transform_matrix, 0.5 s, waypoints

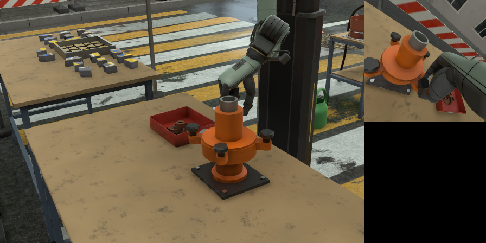R 534 185 946, 0 0 -100, 83 -56 0, 21, tips 19 29 148, 20 84 150, 8 54 76, -13 52 67. Base. Camera 1483 853 1440, -66 -62 -41, -67 74 -5
matrix: 0.556 0.831 -0.001 0.534 0.831 -0.556 -0.005 0.185 -0.004 0.002 -1.000 0.946; gripper: 0.021; thumb: 0.019 0.029 0.148; index: 0.020 0.084 0.150; middle: 0.008 0.054 0.076; ring: -0.013 0.052 0.067
base: 0.000 0.000 0.000

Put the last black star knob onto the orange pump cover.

matrix: 0.557 0.830 -0.002 0.534 0.830 -0.557 -0.004 0.185 -0.004 0.001 -1.000 0.947; gripper: 0.031; thumb: 0.019 0.022 0.148; index: 0.019 0.091 0.150; middle: 0.008 0.053 0.083; ring: -0.013 0.050 0.074
